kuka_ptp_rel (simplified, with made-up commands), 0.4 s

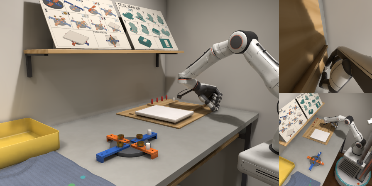R joints 3 39 85 -83 103 37, 566 -210 9, -67 -25 -70, 35 -94 0, 13, tips 24 42 154, 25 90 156, 9 62 106, -14 57 94, -30 55 85. Torso joints 368. Base. Camera -278 972 358, 81 -56 -18, -57 -82 0

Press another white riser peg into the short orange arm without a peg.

GRIP(4.6)
SET_thumb({thumb_x 0.4, thumb_y 5.8, thumb_z 0.3})
SET_index({index_x 1.3, index_y -6.1, index_z 0.2})
